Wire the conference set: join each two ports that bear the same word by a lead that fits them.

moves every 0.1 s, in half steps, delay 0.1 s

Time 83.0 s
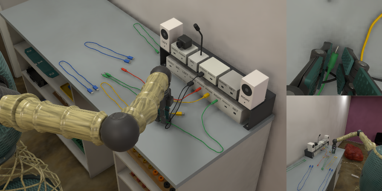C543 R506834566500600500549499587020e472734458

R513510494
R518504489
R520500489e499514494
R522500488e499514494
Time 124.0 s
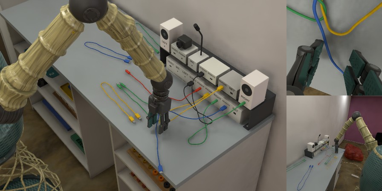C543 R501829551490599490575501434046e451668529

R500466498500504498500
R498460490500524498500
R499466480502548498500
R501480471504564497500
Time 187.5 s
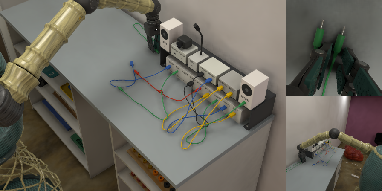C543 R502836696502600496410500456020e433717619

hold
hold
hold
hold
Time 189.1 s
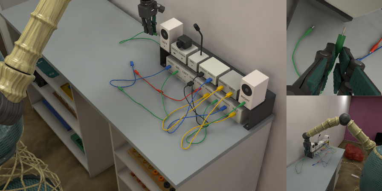C543 R495796675506600498439502421010e426680598

R455502388496432501500e511432397
R491508384498432500500
R527510384498436500500
R559512393498444500500
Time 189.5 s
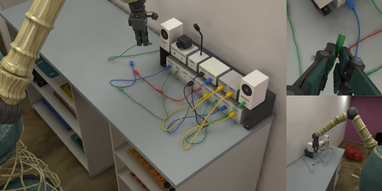C543 R489796651507600500486501401010e428665576

R577514402500450498500e575510401
R584514409500454498500e575520401
R587514411500456498500e572528405
R585526415500456498500e567536412
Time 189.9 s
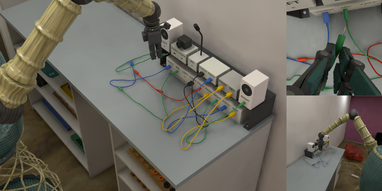C543 R505799629507600503523501403010e443666553

R577540425500458498500e565544424
R560562446500464498500e561552451
R543578467500470498500e553554477
R526588488500478498500e545554503
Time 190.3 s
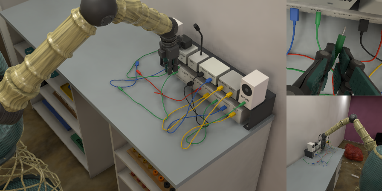C543 R520810614507600505551501414010e457676536

R512584500500486498500e535550517
R505566503500492498500
R501544504500494498500
R499518504
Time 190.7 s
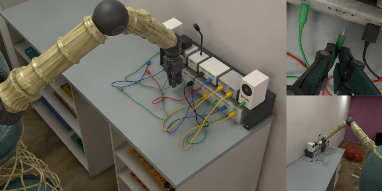C543 R523826614507600506559501420010e466687538

hold
R498498500
hold
R500500500
hold
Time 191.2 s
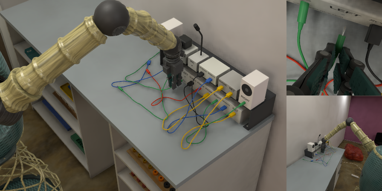C543 R523828614507600506560500420010e466688540

hold
R498498502
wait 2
R500500500
hold
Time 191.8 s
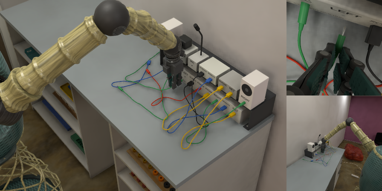C543 R523828614507600506560500420010e466688540

R498498502
R499496508502498500500
R500496512
R500498510500498498500
R501498508
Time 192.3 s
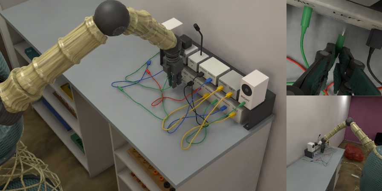C543 R523827616507600507561501421010e467688540

R503498508
R507498507
R509500507
R507500507
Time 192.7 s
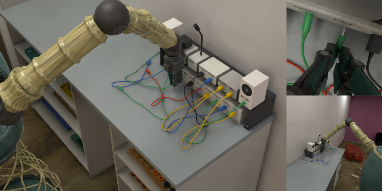C543 R524827617508599506561500421010e466689542

hold
hold
hold
R505496503
R510494509
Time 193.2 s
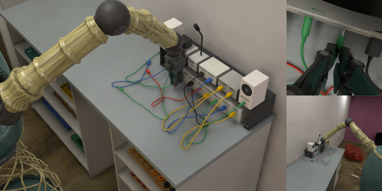C543 R525827618508600506561500421010e467690542

R512494510
R514496510
R514496512
R516496514
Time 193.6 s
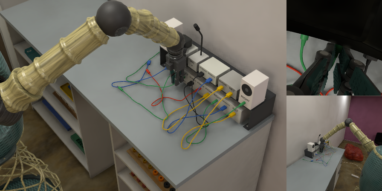C543 R526827619507600505561500421010e468691543

hold
hold
R507498505
R502498502
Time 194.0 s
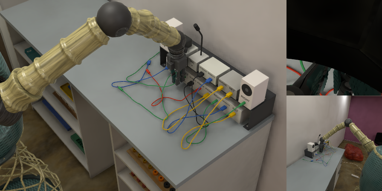C543 R527827620506600505561500421010e468692543

hold
hold
R502496502502500498536
hold
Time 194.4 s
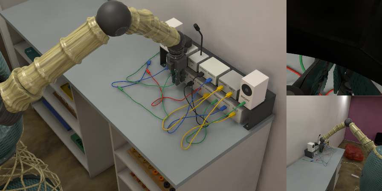C543 R527827620507600505561500421010e468691543

R500498502
hold
R498498498
R493486495
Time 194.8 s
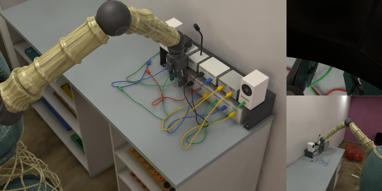C543 R528827620508600506561500421046e468691543

R486470490
R478442489500498500500e482464466
R472420492500496500500
R469402499500490500500
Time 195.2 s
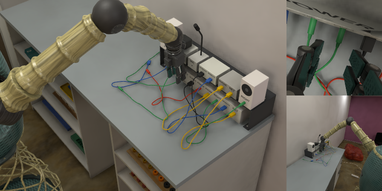C543 R524818618508599506562500421046e465686539

R463398506498482502500
R456412526496462503500
R448438543496442503500e500498476
R450468551494432503500e514516490
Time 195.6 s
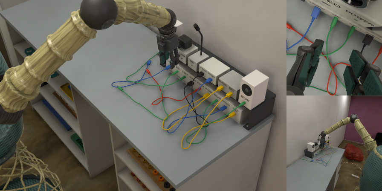C543 R516798621506600507577500436046e458676532

R452488553494430503500
R452498554496430503500
R452504554496430501500
R454518554496430501500
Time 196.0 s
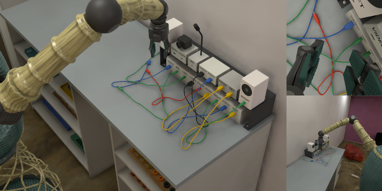C543 R505795633501600505599500484046e461680532

R458534552496432501500e526540534
R466564542496440501500e531550538
R475588531498450498500e529552542
R485596519500468498500e524550537
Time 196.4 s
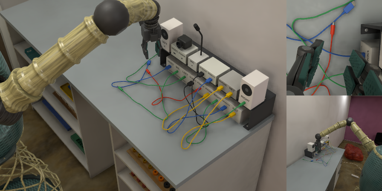C543 R497806643499600502595500532046e466688540

R493586507500484500500
R498562500500494500500
R500538498
R500518500
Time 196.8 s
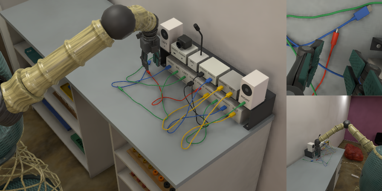C543 R496822644500600501590500543046e471697547

R498506500500498500500
hold
hold
R502504489500498500475
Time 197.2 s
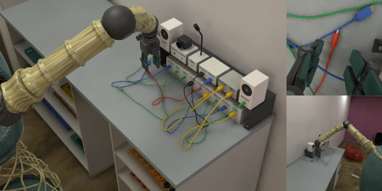C543 R496824644500600501590500544046e471698548

R505514481500494498500
R505530483
R501542494
R498542500e512524512
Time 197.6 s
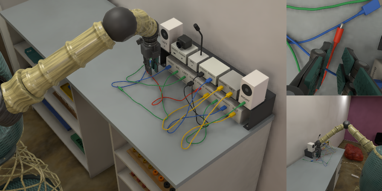C543 R497828641500600501589499546021e472699546

R498534502
R496524503
R495514505502500502500
R493508505505500503500
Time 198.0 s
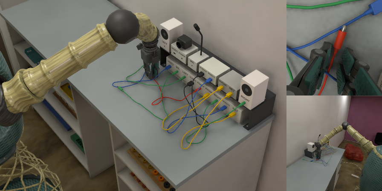C543 R497835642500600501589500546021e474703549

R495508505507500505500
R497506505507500503500
hold
hold
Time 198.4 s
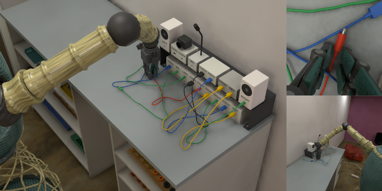C543 R496835642498600504589500546020e475704547

hold
R500508500502500502479
hold
hold
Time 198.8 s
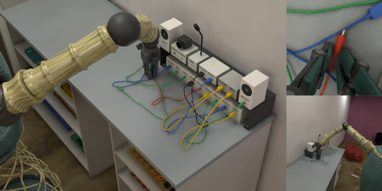C543 R496835642498600504589500546013e475704547

R500508502
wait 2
R500492500502502500500
R500474498502506500500
R496450487500522500500
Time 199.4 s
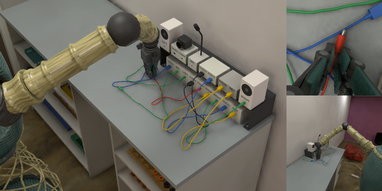C543 R496834643498600504589500546011e475704547

R492432475498542500500
R492426467498556498500e465432473
R496428462496566499500e459432474
R507428456496570501500
